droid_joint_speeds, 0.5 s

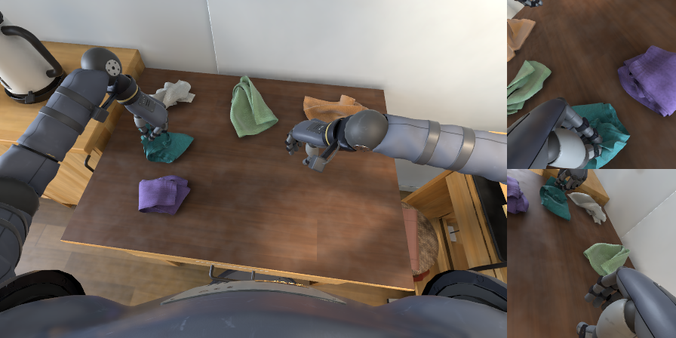R joints 58 53 -85 120 42 -49 35, 450 -121 902, 0 0 -100, 75 67 0, 30, tips 15 25 125, 21 69 126, 4 69 126, -12 70 122, -27 72 109. L joints 39 38 -36 82 64 -94 -68, 528 292 881, 0 38 -93, 3 93 38, 0, tips 14 -38 125, 21 -50 126, 3 -51 126, -13 -48 122, -28 -49 109. Torso joints 764. Base. Head 0 62. Camera 115 0 1456, 47 0 -88, 0 -100 0

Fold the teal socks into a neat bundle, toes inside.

[0.00, 0.00, 0.00, 0.00, 0.00, 0.00, 0.00, 0.69, 0.000, 0.000, 0.000, 0.000, 0.000, 0.000, 0.000, 0.000, 0.000, 0.000, 0.000, 0.000, 0.000, 0.000, 0.000, 0.04, -0.13, -0.23, 0.02, -0.29, 0.00, 0.06, 1.00, 0.000, 0.000, 0.000, 0.000, 0.000, 0.000, 0.000, 0.000, 0.000, 0.000, 0.000, 0.000, 0.000, 0.000, 0.000, 0.000, 0.000, 0.000, 0.000, 0.00, 0.00]
